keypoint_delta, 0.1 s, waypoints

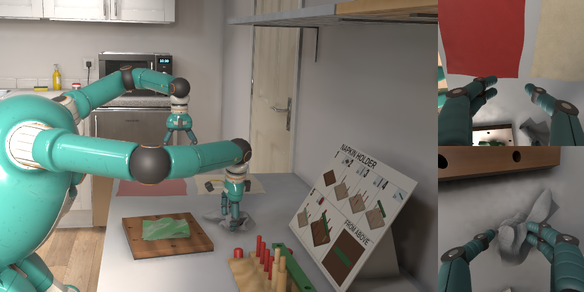R 48 525 1372, -6 94 33, -17 -33 93, 52, tips 0 -36 145, 12 34 147, -12 33 147. L -130 415 1709, 0 100 1, 99 0 15, 46, tips 0 32 145, 12 -31 147, -12 -31 147. Base. Camera 559, 1 22 98, 100 -3 0

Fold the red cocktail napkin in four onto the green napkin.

R500492502502501486500504497t500500500i500500500m500501499 L499500500498500500507501501t500500500i500500500m500500500 B500500500
